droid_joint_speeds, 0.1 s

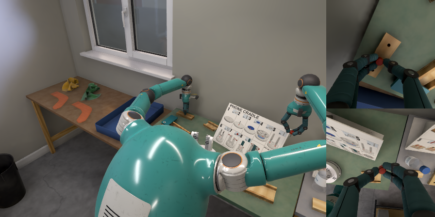R joints 130 86 -77 91 -73 104 -66, 530 -339 243, 1 0 -100, 20 -98 0, 7, tips 0 -12 145, 12 12 146, -12 12 147. L joints 102 55 -55 56 -101 94 -131, 669 297 40, 0 0 -100, -89 -45 0, 11, tips 0 14 146, 12 -14 147, -12 -15 147. Torso joints 327. Base. Camera -442 -361 855, 68 52 -52, 60 -80 -2

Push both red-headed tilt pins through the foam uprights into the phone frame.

[0.00, 0.00, 0.00, 0.00, 0.00, 0.00, 0.00, 1.00, 0.000, 0.000, 0.000, 0.000, 0.000, 0.000, 0.000, 0.000, 0.000, 0.00, 0.00, 0.00, 0.00, 0.00, 0.00, 0.00, 1.00, 0.000, 0.000, 0.000, 0.000, 0.000, 0.000, 0.000, 0.000, 0.000, 0.000, 0.000, 0.000, 0.00]
